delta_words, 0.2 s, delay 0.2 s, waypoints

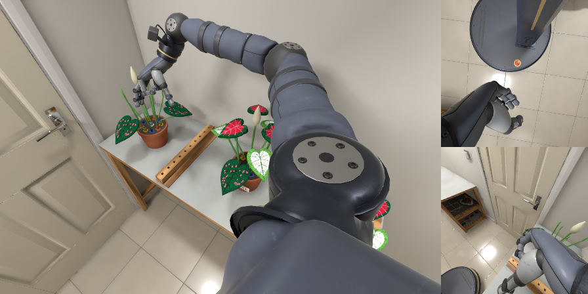R -203 399 531, 7 85 -51, -95 21 22, 74, tips 15 -12 123, 20 35 72, 4 119 123, -13 115 119, -19 34 62. L -52 1042 -415, 22 59 -78, 9 -80 -59, 21, tips 15 -29 124, 21 -64 125, 4 -65 125, -12 -65 122, -28 -67 109. Base. Head -56 49. Camera 1636, 0 75 66, 100 0 0

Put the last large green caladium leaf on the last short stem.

R left 1 away 1 tipaway 0 open 1t500500500i500500500m500500500r500500500l500501500 L right 0 cw 1 open 1t500500500i500500500m500500501l500500500 B462500504
